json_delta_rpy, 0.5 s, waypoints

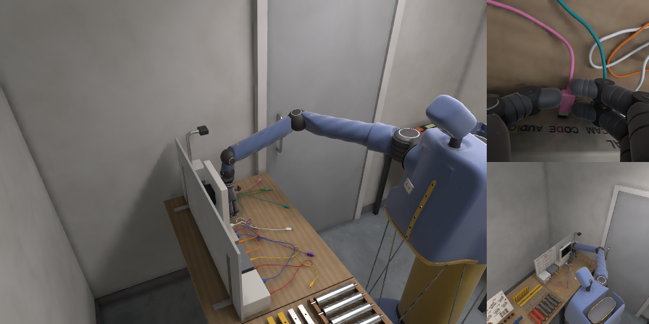R 877 -502 39, 6 19 -98, -39 91 15, 8, tips 0 -18 160, 15 11 160, -15 15 161. Base. Camera 1004 971 1389, -12 -82 -56, -99 17 -3

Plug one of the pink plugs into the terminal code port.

{"arm": {"position": {"x": 11.1, "y": 2.5, "z": -0.4}, "grip": 0.00, "thumb": {"thumb_x": 0.0, "thumb_y": 17.3, "thumb_z": -11.3}, "index": {"index_x": 0.0, "index_y": -12.8, "index_z": -7.7}, "middle": {"middle_x": 0.0, "middle_y": -16.7, "middle_z": -8.7}}, "base": {"forward": -0.2, "left": 0.0, "turn_left": -0.1}}
